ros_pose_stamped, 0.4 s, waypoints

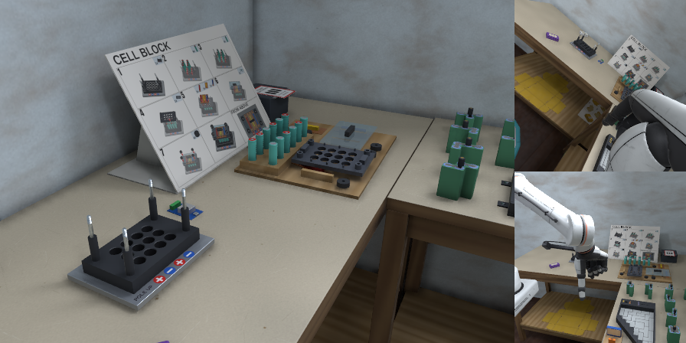R -12 -461 243, 0 0 -100, 100 0 0, 97, tips 21 -16 175, 22 143 178, 9 62 105, -14 57 94, -30 56 85. Base. Camera 335 314 469, 35 -83 -44, -92 -40 0
pose: {position: {x: -0.0118, y: -0.4609, z: 0.2435}, orientation: {x: 0.707, y: 0.707, z: 0.001, w: 0.001}}
gripper: {position: 0.0969}
thumb: {thumb_x: 0.0214, thumb_y: -0.0157, thumb_z: 0.1752}
index: {index_x: 0.0218, index_y: 0.1432, index_z: 0.1779}
middle: {middle_x: 0.0086, middle_y: 0.0618, middle_z: 0.1053}
ring: {ring_x: -0.0137, ring_y: 0.0570, ring_z: 0.0938}
little: {little_x: -0.0301, little_y: 0.0555, little_z: 0.0851}
base: {forward: 0.0000, left: 0.0000, turn_left: 0.000}

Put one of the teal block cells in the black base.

pose: {position: {x: -0.0112, y: -0.4615, z: 0.2431}, orientation: {x: 0.707, y: 0.707, z: 0.001, w: 0.000}}
gripper: {position: 0.0971}
thumb: {thumb_x: 0.0212, thumb_y: -0.0155, thumb_z: 0.1753}
index: {index_x: 0.0216, index_y: 0.1484, index_z: 0.1759}
middle: {middle_x: 0.0086, middle_y: 0.0617, middle_z: 0.1057}
little: {little_x: -0.0299, little_y: 0.0555, little_z: 0.0852}
base: {forward: 0.0497, left: -0.0924, turn_left: -0.128}
